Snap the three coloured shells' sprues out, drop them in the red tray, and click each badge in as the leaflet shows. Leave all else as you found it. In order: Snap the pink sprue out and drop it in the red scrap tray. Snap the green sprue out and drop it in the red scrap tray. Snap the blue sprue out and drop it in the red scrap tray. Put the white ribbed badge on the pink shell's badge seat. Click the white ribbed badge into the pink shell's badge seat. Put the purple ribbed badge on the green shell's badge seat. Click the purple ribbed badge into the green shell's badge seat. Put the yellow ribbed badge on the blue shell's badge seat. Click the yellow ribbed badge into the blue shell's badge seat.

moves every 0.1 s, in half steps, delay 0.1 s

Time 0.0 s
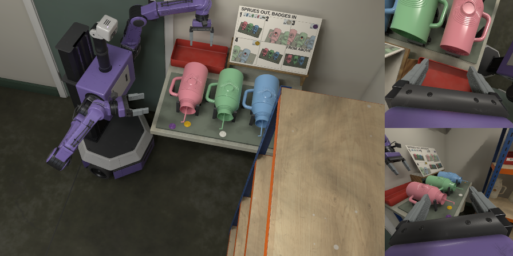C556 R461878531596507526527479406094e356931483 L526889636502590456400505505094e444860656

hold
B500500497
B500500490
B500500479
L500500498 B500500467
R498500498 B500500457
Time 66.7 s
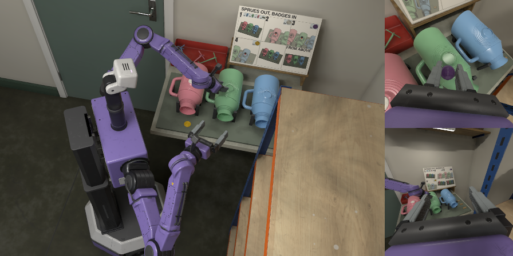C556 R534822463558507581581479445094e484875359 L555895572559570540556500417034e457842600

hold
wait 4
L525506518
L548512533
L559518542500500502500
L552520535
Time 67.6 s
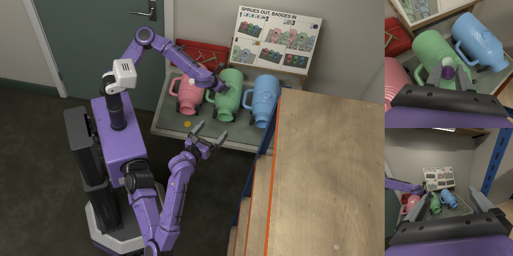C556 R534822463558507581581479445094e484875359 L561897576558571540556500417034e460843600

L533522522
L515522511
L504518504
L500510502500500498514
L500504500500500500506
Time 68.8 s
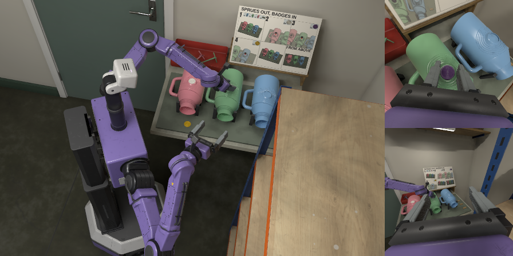C556 R534822463558507581581479445094e484875359 L565900579558571540556500417044e462846599

L500484500
hold
hold
hold
L500500500500500500468
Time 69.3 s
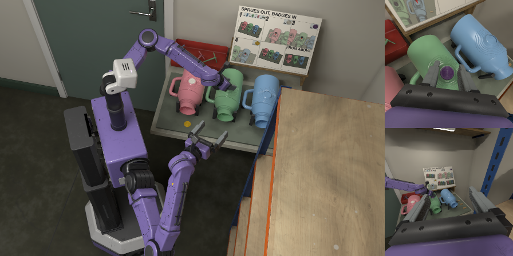C556 R534822463558507581581479445094e484875359 L565899579558571540556500417044e462845599

hold
L500500500
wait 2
L500506500
L500512500
L502520502
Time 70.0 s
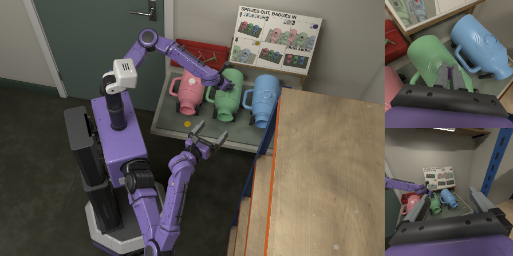C556 R534822463558507581581479445094e484875359 L565899579558571540556500417012e462845599

L504522502
hold
L502516502
hold
hold
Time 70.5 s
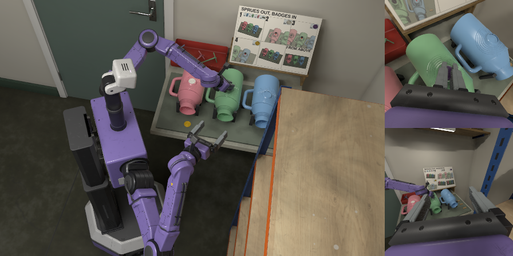C556 R534821463558507581581479445094e484875359 L565901579559570540556500417012e462846599

L475490482500494500537
L446468461502488498500
L418460433504480498500
L403464416504476496500
L396486403506474496500
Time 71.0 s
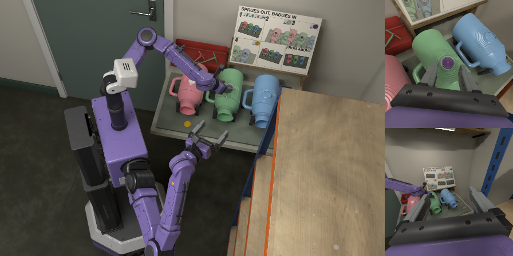C556 R534822463558507581581479445094e484875359 L554896570556569546563500422049e460840597

L398502401506474496500
L400516402506474496500
L400526402506474496500
L398540407506474496500
L399556415506474496500
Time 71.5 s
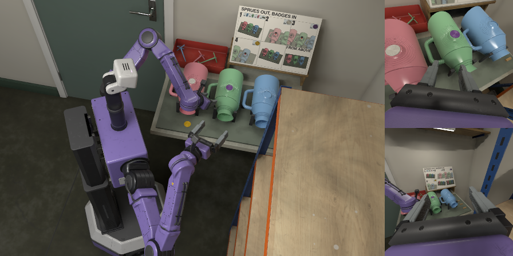C556 R534822463558507581581479445094e484875359 L534899550549565558576501435049e466831584

L404576436506474496500
L410596458506476496500
L421612485504476496500
L432618504504476496500
L447606517504478496500
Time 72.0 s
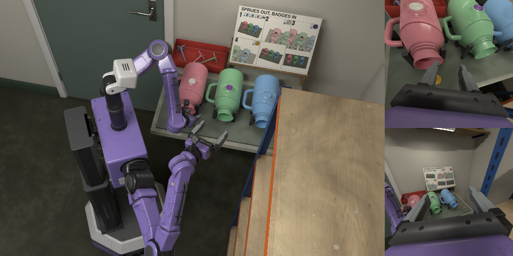C556 R534822463558507581581479445094e484875359 L516918542540561569586501449049e479837571

L463586522504482496500
L479554517
L489526509
hold
hold
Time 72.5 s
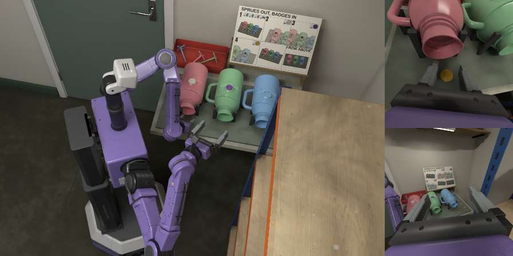C556 R534822463558507581581479445094e484875359 L511930545535559573590500456049e484844569

hold
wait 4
L500518500
L502534500
L502542500
L502536500
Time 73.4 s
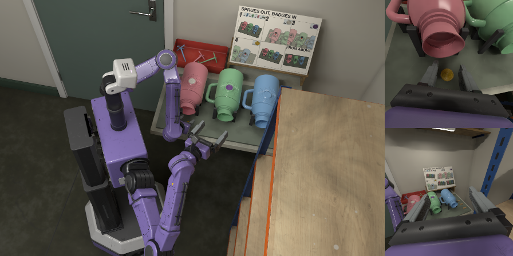C556 R534822463558507581581479445094e484875359 L511933545535559573590500456049e485847568

L500522500
hold
hold
hold
L500504502498500500479
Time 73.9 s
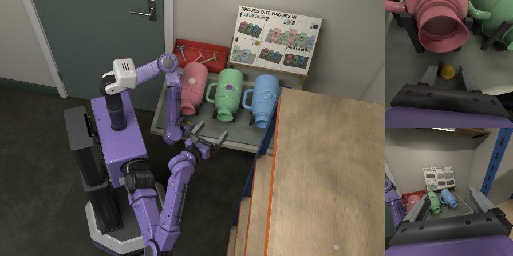C556 R534822463558507581581479445094e484875359 L511936545535558573590500456049e486848567

hold
hold
hold
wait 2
L513472485500510502490
L528440472500520500500
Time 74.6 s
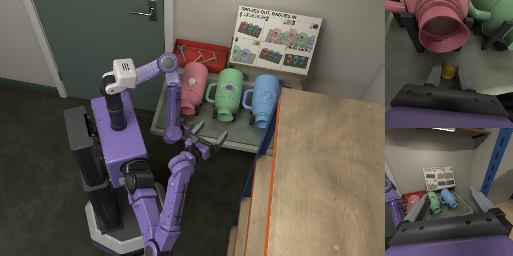C556 R534822463558507581581479445094e484875359 L511936545535559573590500456034e486848567

L552406463500530500500
L570394466500534500500
L591396482500538500500
L606406497500540500500
L619418514500540498500
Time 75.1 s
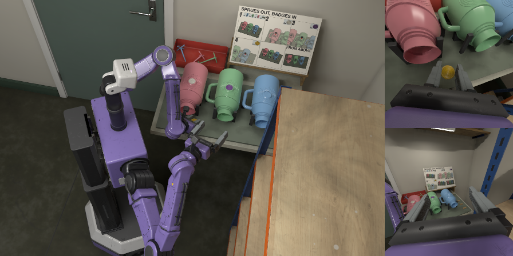C556 R534822463558507581581479445094e484875359 L524918539550559563578500438034e479836572

L625430524500540498500
L628440534500540498500
L630450542500540498500e470516558
L631458548500540498500
L631464552500540498500
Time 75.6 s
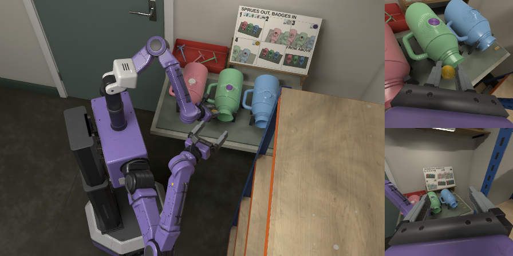C556 R534822463558507581581479445094e484875359 L553903545567559545556501417034e472837583

L631470556500540498500
L629474558500540498500
L626478560498540498500
L626482562498540500500
L626484562498540498500
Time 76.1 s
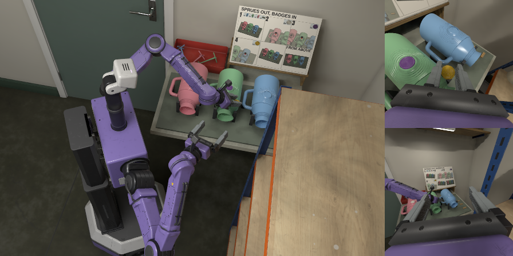C556 R534822463558507581581479445094e484875359 L577898555576559527533500406034e471846591

L622486562500540498500
L605486555500534498500
L583488543500526498500
L551494525498516498500
L525498512
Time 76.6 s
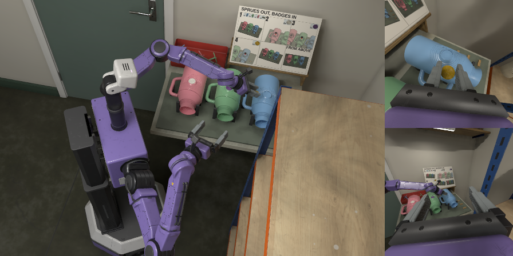C556 R534822463558507581581479445094e484875359 L599895566580559508510500400034e477855589

L508502502500504498500
hold
hold
hold
hold
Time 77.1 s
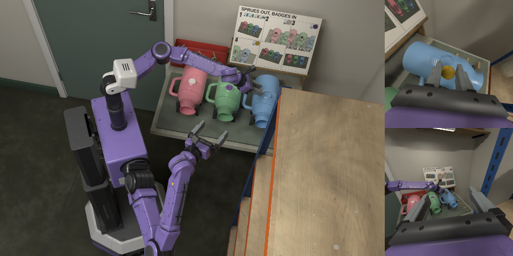C556 R534822463558507581581479445094e484875359 L601895567581559506507500400034e477856589

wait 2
L528506504
L556512506
L568518506
L562520506
L538522504
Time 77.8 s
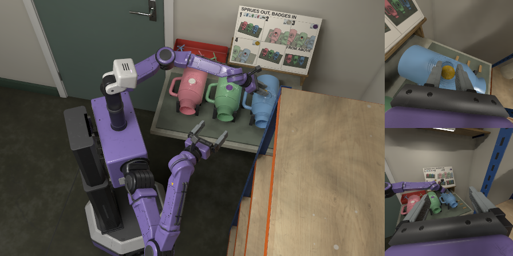C556 R534822463558507581581479445094e484875359 L610897568580559506507500400034e484861581

L518522503
L504518500
L502510500500500500515
L500504498500500502506
hold
